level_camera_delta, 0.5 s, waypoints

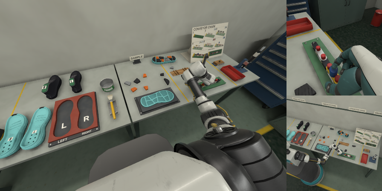R 482 526 521, 27 83 49, 88 0 -48, 19, tips 15 23 124, 17 71 125, 6 43 74, -10 40 66, -22 39 59. Base. Camera 602, 1 82 57, 100 -1 0

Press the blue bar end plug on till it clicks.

R498516500498500505514t500486500i495516501m500500500l500500500 B500500500
